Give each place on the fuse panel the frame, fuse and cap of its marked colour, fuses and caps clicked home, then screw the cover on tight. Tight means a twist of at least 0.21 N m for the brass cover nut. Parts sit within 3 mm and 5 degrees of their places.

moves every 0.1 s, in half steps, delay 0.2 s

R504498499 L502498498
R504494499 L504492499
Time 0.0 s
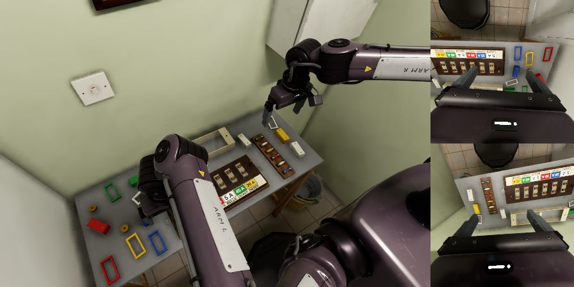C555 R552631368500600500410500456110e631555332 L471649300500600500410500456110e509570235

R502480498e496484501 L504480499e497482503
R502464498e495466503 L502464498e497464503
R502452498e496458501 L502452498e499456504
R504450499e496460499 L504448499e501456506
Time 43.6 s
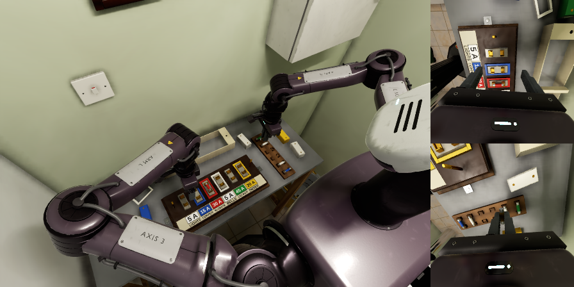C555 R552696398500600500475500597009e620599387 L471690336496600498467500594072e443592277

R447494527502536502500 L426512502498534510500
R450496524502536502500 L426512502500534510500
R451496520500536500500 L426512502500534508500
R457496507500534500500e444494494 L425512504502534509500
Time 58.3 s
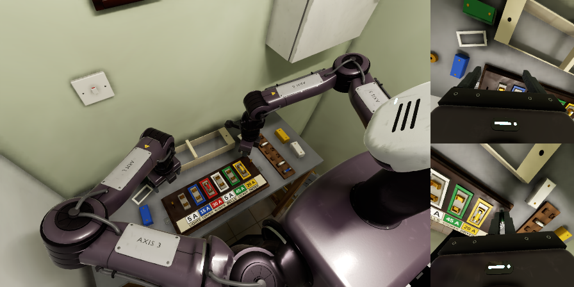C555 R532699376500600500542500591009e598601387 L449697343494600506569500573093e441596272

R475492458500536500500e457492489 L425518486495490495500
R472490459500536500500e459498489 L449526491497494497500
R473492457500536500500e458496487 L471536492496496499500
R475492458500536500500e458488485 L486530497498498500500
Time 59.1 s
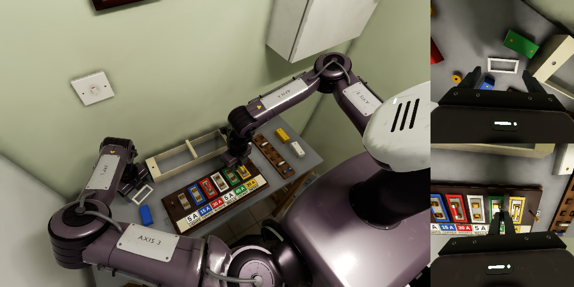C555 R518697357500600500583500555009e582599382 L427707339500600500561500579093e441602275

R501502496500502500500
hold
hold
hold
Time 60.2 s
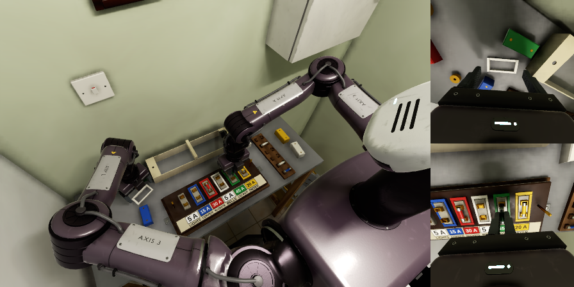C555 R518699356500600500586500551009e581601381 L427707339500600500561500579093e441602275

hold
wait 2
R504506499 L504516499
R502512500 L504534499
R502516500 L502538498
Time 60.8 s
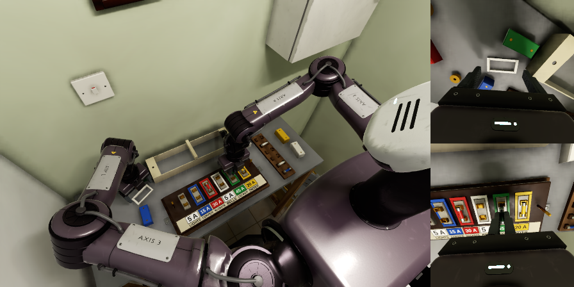C555 R518699356500600500586500551009e580601381 L427708339500600500561500579093e441602275

R502514498 L500532500
R502512498 L502522498
R502508498 L502512498502500500484
R502504498
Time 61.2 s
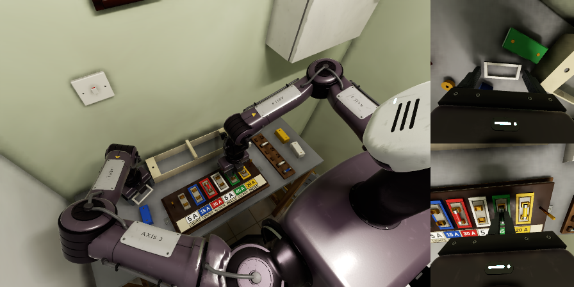C555 R517703356500600500586500551009e580603381 L427716340500600500561500579093e442606278

R504504499
R504510499
R502514500
R502520498
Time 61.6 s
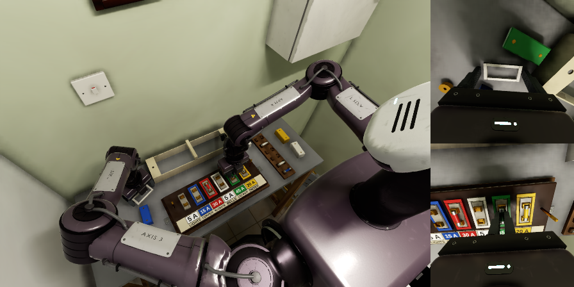C555 R518704356500600500586500551009e580604381 L427717339500600501561499579081e441606277

R502524498
L502500500500500500495
hold
R502510498
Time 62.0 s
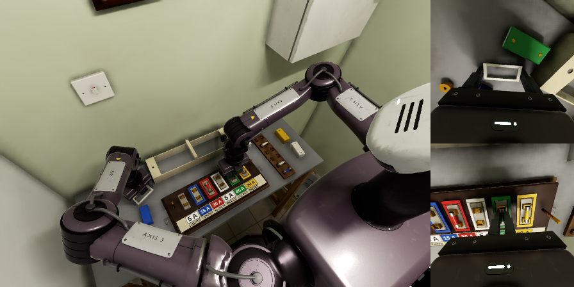C555 R518705356500600500586500551009e579605381 L427717339500600501561499579081e442607278

R502502498
R502498498
R502496498
R502494498
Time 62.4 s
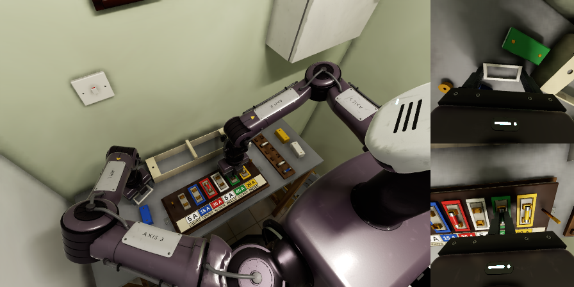C555 R518705356500600500586500551009e579605381 L427717340500600501561499579081e442607278

hold
hold
R502498498500500500511 L503490497
R502500498 L503476497
R502502498 L502456498
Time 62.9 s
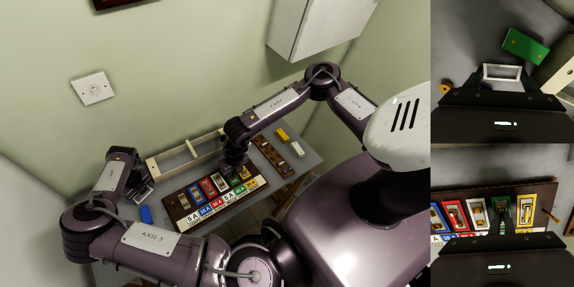C555 R518705356500600500586500550009e579605381 L427716339500600500561499579081e441606277

L504438501
L508426500498498500500
R504498501 L514422501498496502500
R504486501 L530432504500492502500
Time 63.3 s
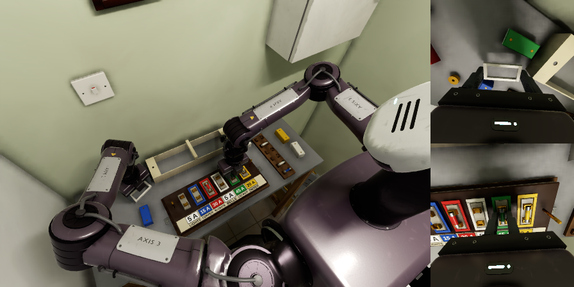C555 R517706356500600500586500551020e579605381 L428704340500600500561499579081e441601273

R504472501 L549448509500486500500e503478503
R506452501 L571470512498478500500e505488515
R509440506500496502500e512450501 L589488515500474500500e505498522
R517446518500488502500e518440500 L599498518500472500500e508502530
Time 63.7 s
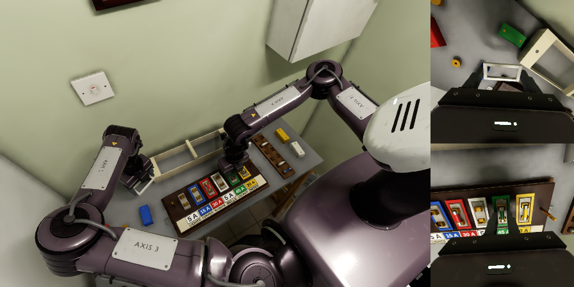C555 R518700356500600500586500550020e581602382 L437692342500600500552500586081e441596272

R527460528500482500500e530456504 L602500518500470498500
R536478541500474500500e537474508 L604500519500468498500
R544494551500468500500 L600502518500468500500
R547504557500466500500 L590502512500468500500
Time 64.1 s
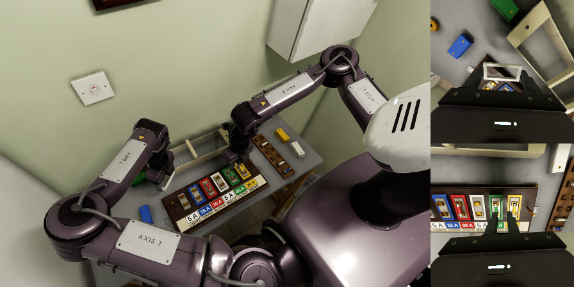C555 R523691362500600500578500562020e588591383 L459692346500600500531500595081e443597279

R549508558500466498500 L575502504500468500500
R549508556500464500500 L557502494500468500500e511494525
R549506556500464500500e549504509 L538500484500466498500e507486514
R547506555500464500500e543504507 L522500476500466498500e499496496
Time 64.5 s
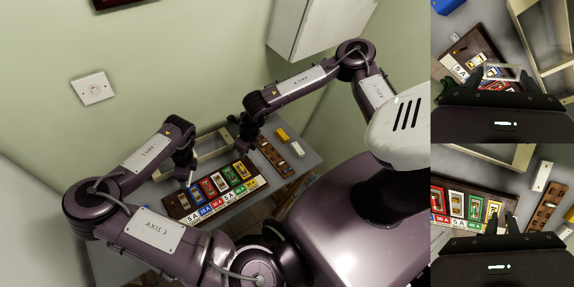C555 R533692376500600500559500581020e599589385 L476693347500600500507500600081e445598286

R546508553500464500500e536498504 L507502469500466500500e494506482
R543508548500464500500 L491502459500464500500e490506471
R540506544502464500500 L479502454500464500500e485506458
R533506534502464500500 L477502454500466500500
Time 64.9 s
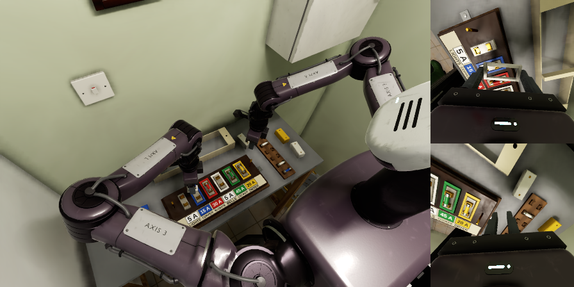C555 R543694388500600500535500594020e609589386 L478694341500600500480500598081e443597281

R533508528500464500500 L477506454498468500500
R528508521500464500500 L482514461498472500500
R525506516500464500500e516506501 L486520470500478500500
R524508511500464500500e518516504 L492524482500486502500
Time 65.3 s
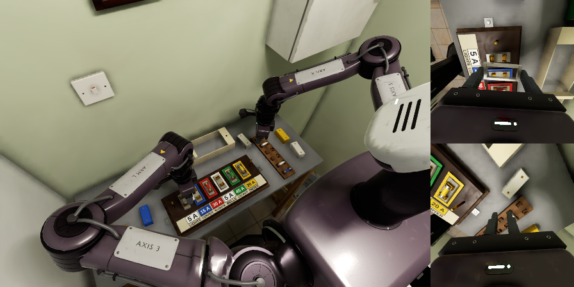C555 R550696394500600500507500600020e614588386 L473696331500600500456500590081e440600271

R523508509500466500500e516520503 L496522489500492500500
R523508509500466500500e514512501
R523508509500464500500e514512501 L501502496
R523508507502464500500e516516501 L502498498
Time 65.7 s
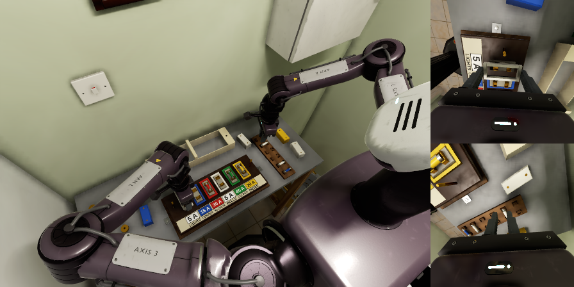C555 R555698397500600500480500598020e619591386 L471700329500600500450500586081e440602269

R521510507502466500500e514512501
R517516506500472500500e506512501
R515524505500478500500e497522503
R509526504500486500500e501526504
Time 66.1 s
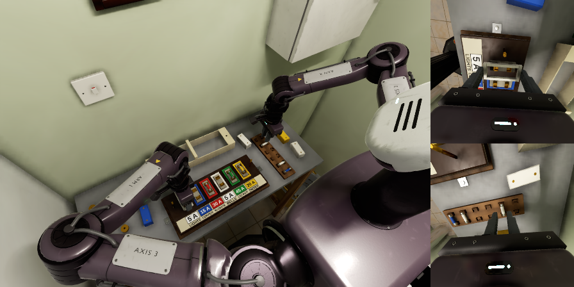C555 R559701399500600500456500590020e622594386 L471700329500600500450500586081e440602269

R504522501500492500500e499522504
R504512499
R502502498
hold
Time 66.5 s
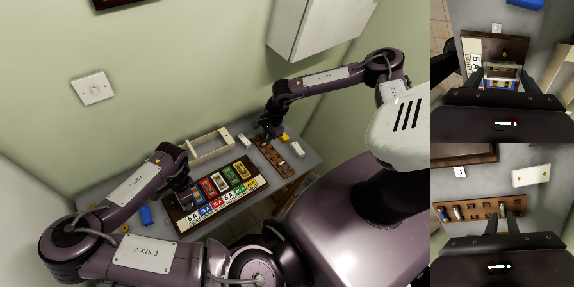C555 R560706400500600500449500586020e623598387 L471700329500600500450500586081e440602269

hold
hold
hold
R498498498 L500500498
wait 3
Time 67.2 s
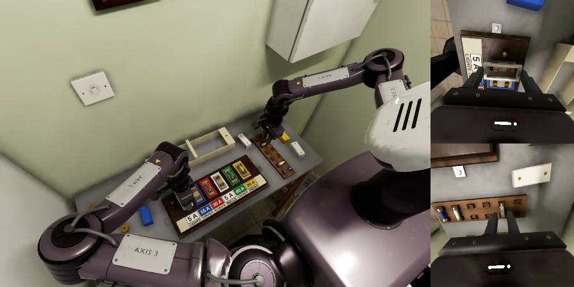C555 R560706400500600500449500586020e623598387 L471700329500600500450500586081e440602269

hold
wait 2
R500510498 L500510498
R500522498 L500522498
R502526498 L500524498
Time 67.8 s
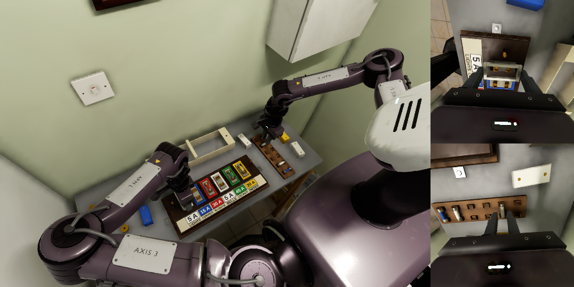C555 R560707400500600500450500586020e622598387 L471701329500600500450500586081e440602269

R502524498 L500522500
R500518498 L502520500
R502514498 L502514498
L503510497
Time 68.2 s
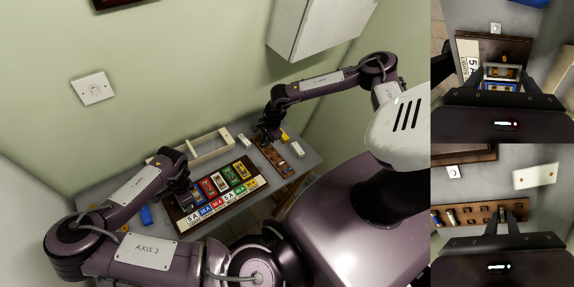C555 R559712400500600500450500586020e621601387 L471707329500600500450500586081e440604270

R503502497 L502506498502500500511
hold
R500500498
hold
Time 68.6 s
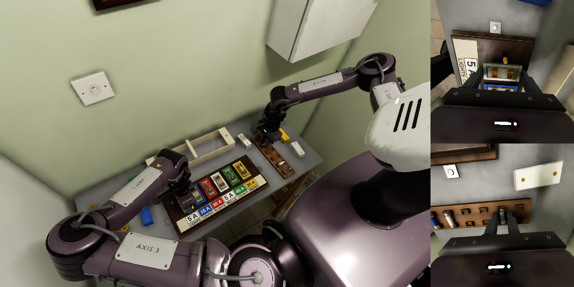C555 R560713399500600500449500586020e620602387 L471708329500600501450500586081e440605270

hold
hold
L500500498
hold
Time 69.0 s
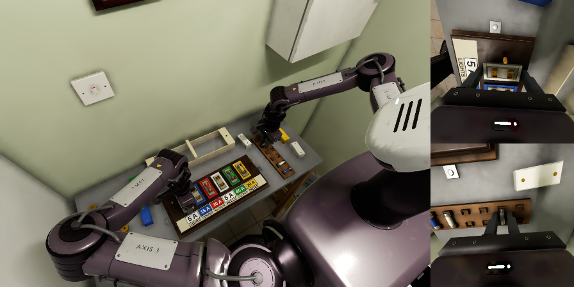C555 R560713400500600500450500586020e620602388 L471708329500600500450500586092e440605271

hold
R502498498500500500480
hold
hold
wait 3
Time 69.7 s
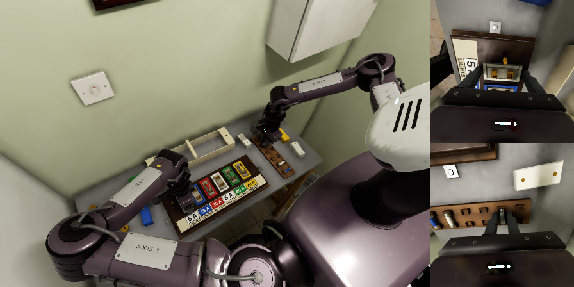C555 R560713400500600500449500586018e620602388 L471708329500600500450500586092e440605270

hold
hold
R500490500502504500500 L502488498
R498478500502510500500 L502474498
R495464497500520500500 L500454498
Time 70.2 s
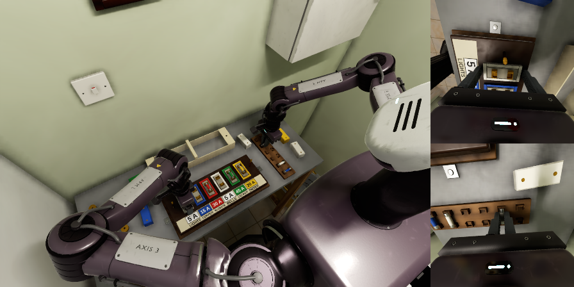C555 R560713400500600500450500587009e621601387 L471708329500600500450500586092e440605270

R489454494500528500500 L498438500500500502460
R482452488500532500500 L489434506500500500460
R475456482500534500500 L475442513498500500460e501472496
R467464472500536500500 L454464523e503478507
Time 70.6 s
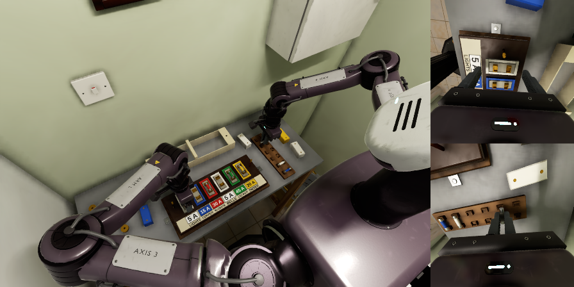C555 R558705399500600501465499594009e621599387 L470697329500600501450499587092e440601267

R463472465500536500500 L435486535e503490515
R456480458498536500500 L419506542500498500466e505500526
R453484453498536500500 L412516546
R452486448500536500500 L410520548502498500500
